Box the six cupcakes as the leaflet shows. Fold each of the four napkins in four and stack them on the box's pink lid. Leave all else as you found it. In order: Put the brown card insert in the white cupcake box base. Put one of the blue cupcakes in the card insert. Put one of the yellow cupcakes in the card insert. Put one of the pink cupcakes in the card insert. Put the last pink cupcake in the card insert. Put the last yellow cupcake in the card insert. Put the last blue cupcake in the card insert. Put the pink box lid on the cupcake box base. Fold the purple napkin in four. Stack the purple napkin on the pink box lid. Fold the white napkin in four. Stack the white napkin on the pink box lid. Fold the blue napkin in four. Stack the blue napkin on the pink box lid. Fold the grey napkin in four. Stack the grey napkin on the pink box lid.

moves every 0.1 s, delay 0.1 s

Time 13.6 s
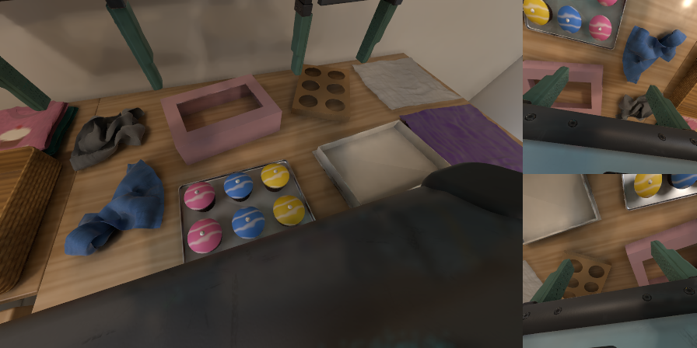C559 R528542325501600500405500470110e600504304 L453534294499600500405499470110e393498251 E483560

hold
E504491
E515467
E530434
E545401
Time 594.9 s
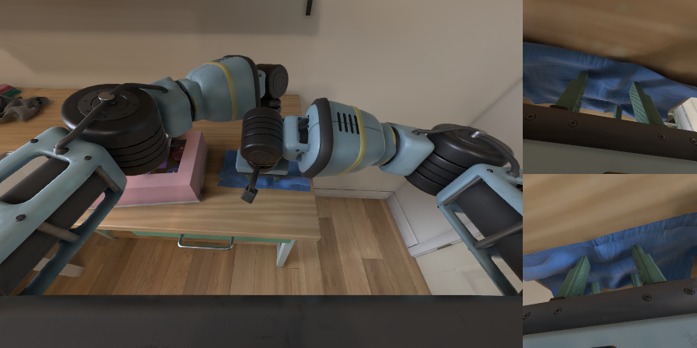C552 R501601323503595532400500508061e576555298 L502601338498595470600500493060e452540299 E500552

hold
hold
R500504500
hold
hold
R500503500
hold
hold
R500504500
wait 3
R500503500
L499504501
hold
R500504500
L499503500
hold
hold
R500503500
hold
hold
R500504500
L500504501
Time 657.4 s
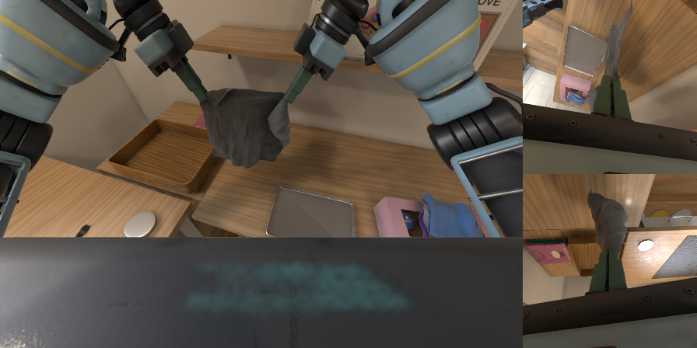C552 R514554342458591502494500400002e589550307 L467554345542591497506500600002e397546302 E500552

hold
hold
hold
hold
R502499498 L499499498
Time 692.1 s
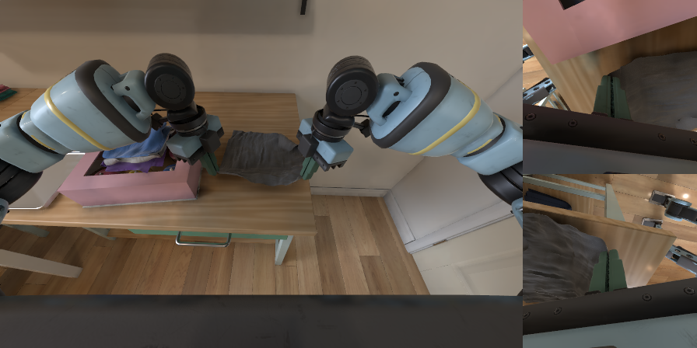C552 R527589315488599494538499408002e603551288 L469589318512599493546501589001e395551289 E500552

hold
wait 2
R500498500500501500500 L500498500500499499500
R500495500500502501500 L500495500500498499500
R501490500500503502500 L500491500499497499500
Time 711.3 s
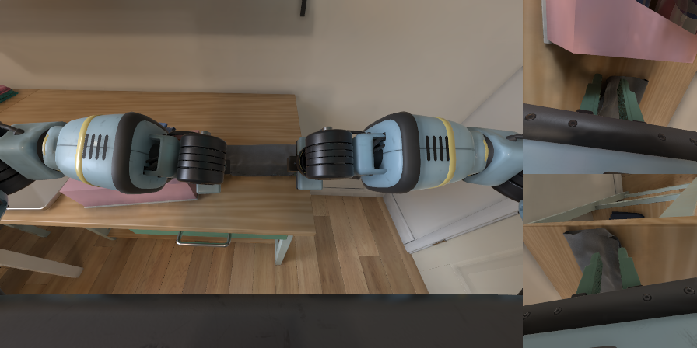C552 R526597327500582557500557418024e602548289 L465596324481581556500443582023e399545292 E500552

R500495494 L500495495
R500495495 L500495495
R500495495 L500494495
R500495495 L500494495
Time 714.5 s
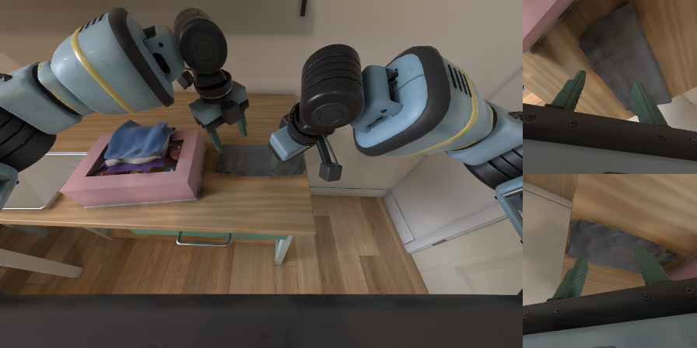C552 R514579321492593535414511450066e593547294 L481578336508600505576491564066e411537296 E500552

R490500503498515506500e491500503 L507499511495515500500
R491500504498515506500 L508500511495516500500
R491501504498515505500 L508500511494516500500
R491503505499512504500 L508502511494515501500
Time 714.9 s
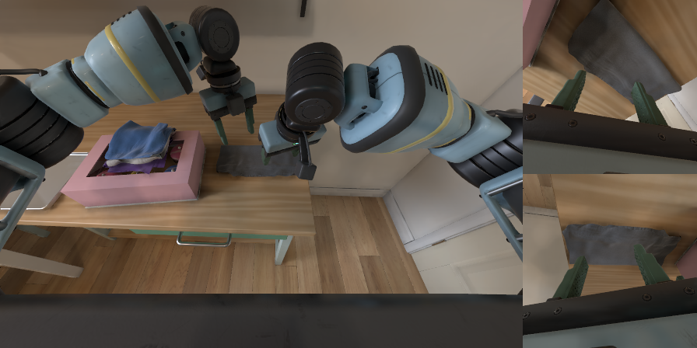C552 R510580323492594534404502471066e588548295 L485579341508600494589496545066e420538299 E500552

R490503506500509502500 L509502510494515501500
R490504506500508501500 L511504510495515500500
R489506508501508500500 L513506510495516500500
R487508510501509500500 L516510510495516500500
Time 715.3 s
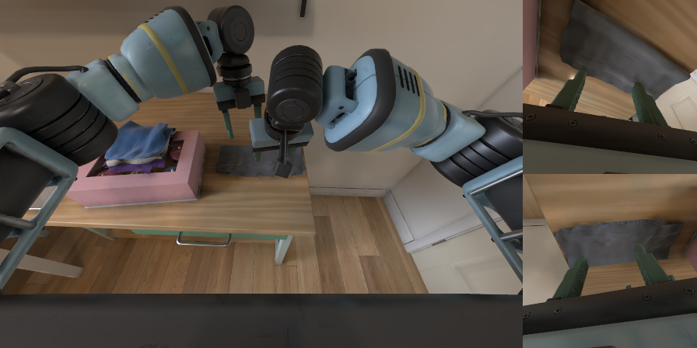C552 R505582326495594535401501485066e582549297 L489580346504599484597500523066e434538300 E500552

R486510512501510501500 L520513509496515499500
R488510511502510501500 L520515507497514499500
R489508509502509500500 L517514505497512500500
R492505507501506500500 L512510504498509500500
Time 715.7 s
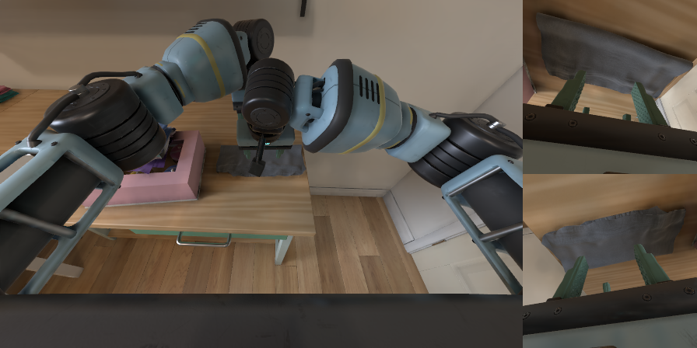C552 R499586331500593538400500501066e575550298 L498586349500597477600500500066e454539298 E500552

R495503504500503500500 L507505502499505500500
R498502502 L502502501500502500500
L500501501
L500501501500500500500
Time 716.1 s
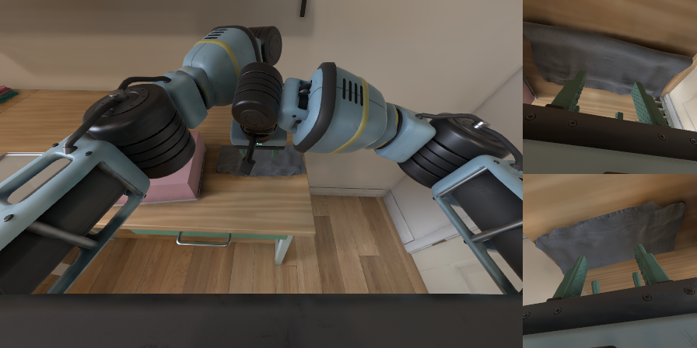C552 R499587332501593537400500502066e573551299 L499587350499597476600500497066e461539296 E500552

hold
hold
R500501500 L499501500
R500504500 L499503500
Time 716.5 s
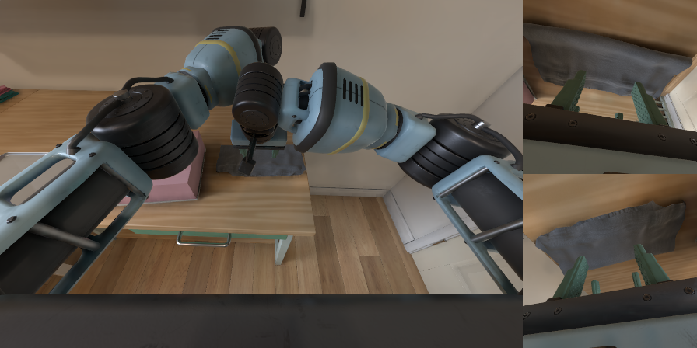C552 R499587332501593537400500502066e573551299 L499587350499597476600500497066e462539296 E500552

R501507501 L499507500
R501510501 L499511500500499500500
R501513502 L499513500
R501515502 L499514500
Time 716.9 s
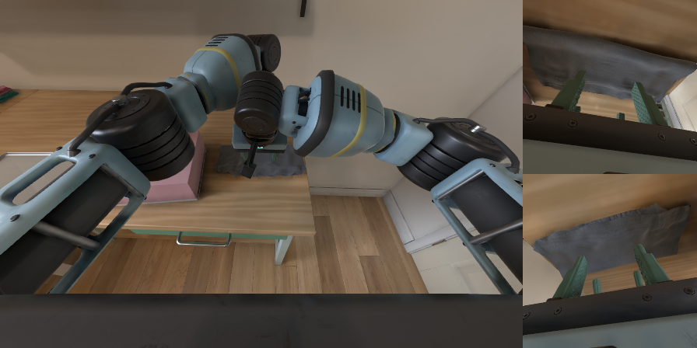C552 R499592332501593537400500502066e573553298 L499591350499597476600500498066e460541297 E500552

R501515502e504505499 L499515500
R501514502 L499515500500499500500
R501512501500500501500 L499513500
R501511501 L499511500
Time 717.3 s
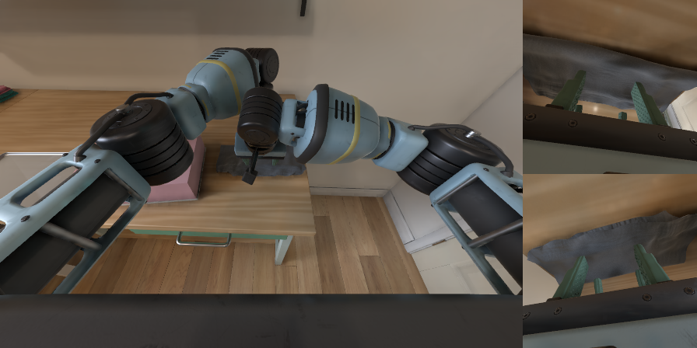C552 R499597333501593537400500502066e574556298 L499597350500597476600500499066e459545297 E500552

R500508501 L499508500
R500505501 L499505501
hold
hold
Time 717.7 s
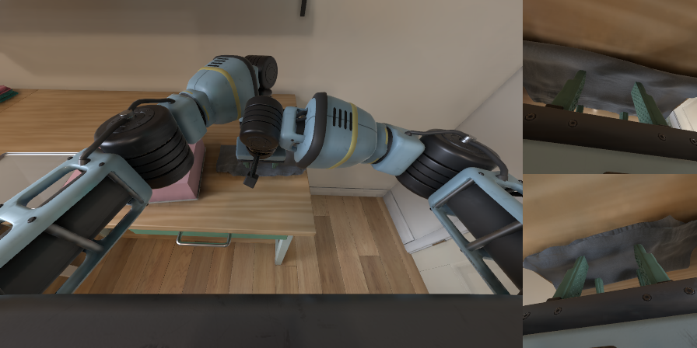C552 R499600333500593537400499502066e575557297 L498600350500597476600500499066e459546297 E500552

L501500499
hold
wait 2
R500501500 L500501500
R500502500 L500503500
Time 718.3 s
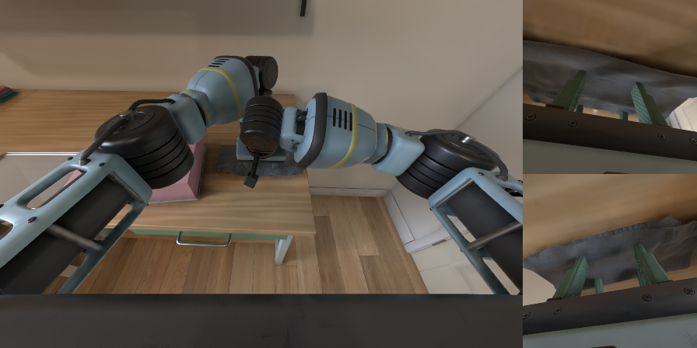C552 R500600333500593537400499502066e575557297 L498600350500597476600500499066e459546297 E500552

R500503500 L500504500
R500503500 L500503501
R500503500 L500503501
R500503501 L500503500
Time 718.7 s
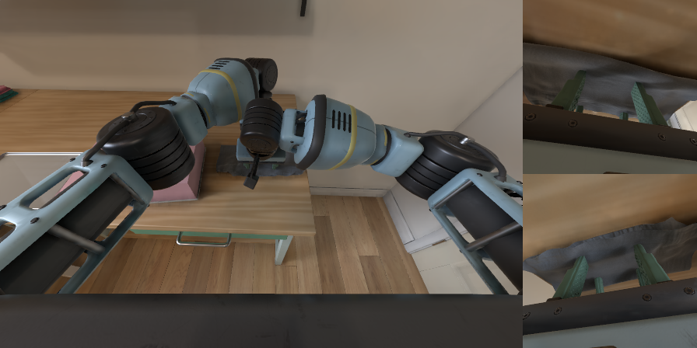C552 R500601333500593537400499502066e575558297 L498601350500597476600500499066e460547297 E500552

R500503501 L499503500500499501500
R500503500 L500503500
R500503500 L500503500
R500503501
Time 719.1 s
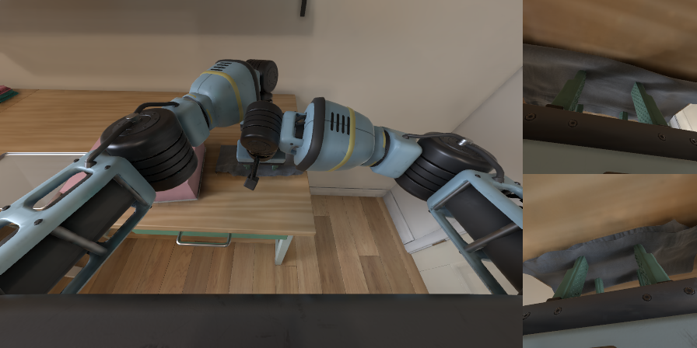C552 R500603333500593537400499502066e575559297 L498602350499597476600501499066e460547297 E500552

R500503501 L500503500
hold
hold
R500503501500499500490 L500504500499500499492
R500503501500499500490
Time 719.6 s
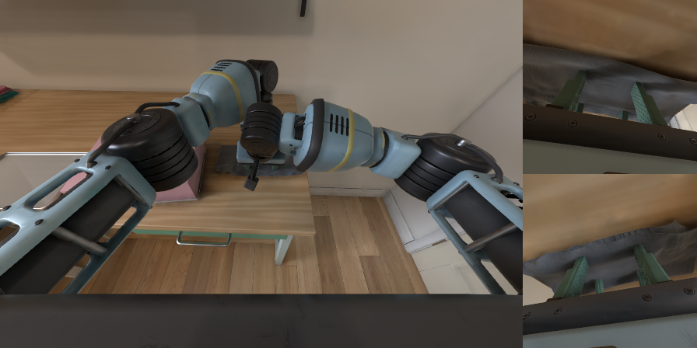C552 R500603334501593538400500501058e575559297 L498602350499597476600501499066e460547297 E500552

L500503500500500500492
R499503500500500501504
hold
hold
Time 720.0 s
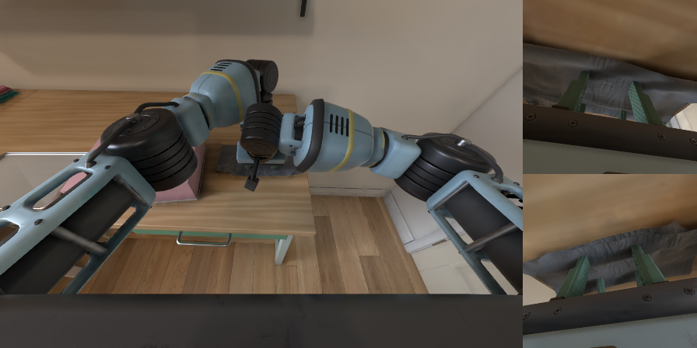C552 R500603334500592538400500501061e575559297 L498602350499597476600501499058e460547297 E500552

R500503500499500500492 L500504500499500499495
hold
R500503501500500501500 L501503500
hold
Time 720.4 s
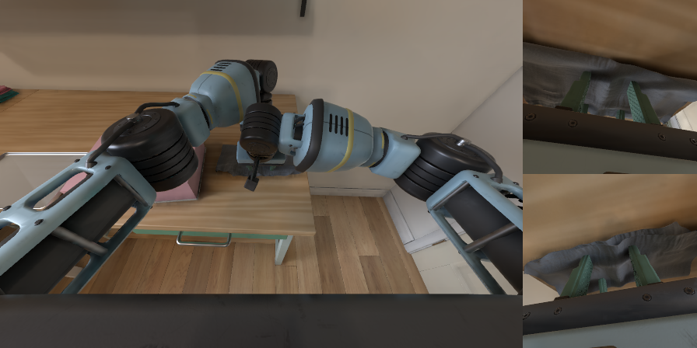C552 R500603334501593538400500501053e575559297 L498602350499597476600501499053e461547297 E500552

R500503501500501501495 L501503500500500500494
hold
L500503501
hold
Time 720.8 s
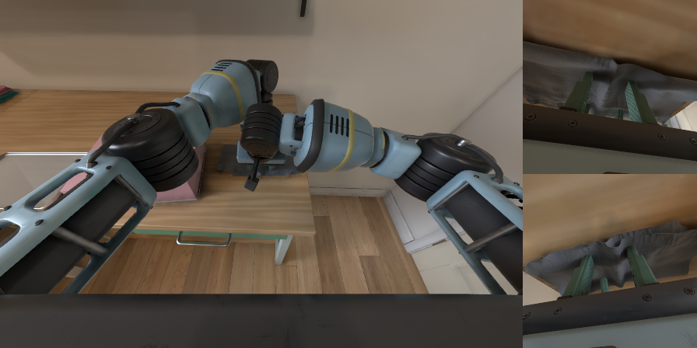C552 R500603334501592538400500502048e575559297 L498602350499597476600501499047e461547297 E500552

R499503500499499500494 L500504500500500499495
hold
R499503501500500501500 L500503501
hold
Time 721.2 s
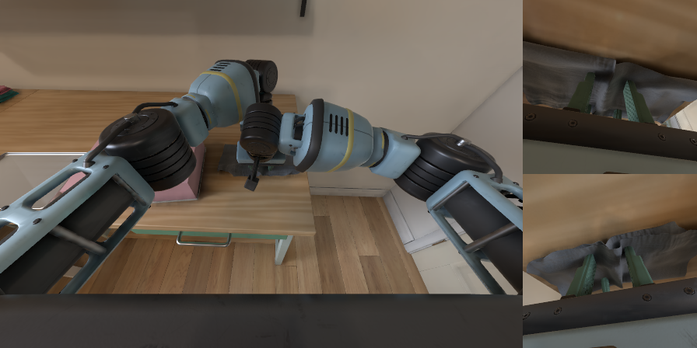C552 R500603334501593538400500501042e575559297 L498602350499597476600500499042e460547297 E500552

R500503500500500501495 L500503500499500500494
hold
hold
hold
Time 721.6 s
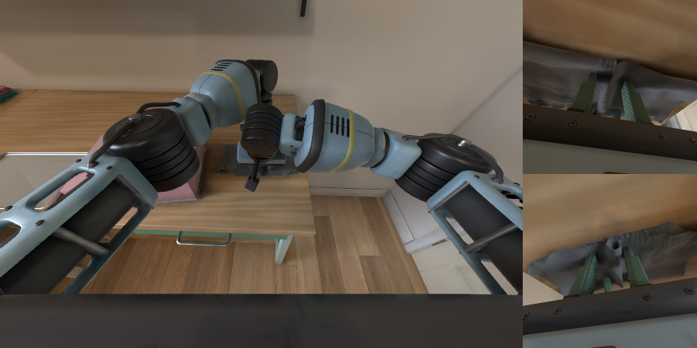C552 R500603334500592538400500501037e575559297 L498602350499597476600501499036e461547296 E500552

R499503501499500500494 L500504500500500500494
hold
hold
R500503500 L500503501
